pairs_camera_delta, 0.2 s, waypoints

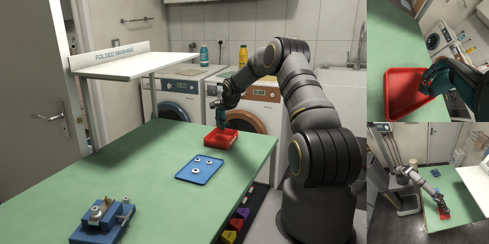R 151 17 1154, 6 93 36, -19 -35 92, 18, tips 12 22 104, 20 52 105, 5 53 105. Base. Camera 512, -6 -93 -36

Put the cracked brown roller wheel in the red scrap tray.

position x=+0 y=+0 z=+0 rotation rx=+0.0 ry=+0.0 rz=+0.0 grip=-15 thumb thumb_x=-1 thumb_y=+10 thumb_z=-3 index index_x=-1 index_y=-5 index_z=-1 middle middle_x=+1 middle_y=-4 middle_z=-2 | base forward=+0 left=+0 turn_left=+0.0
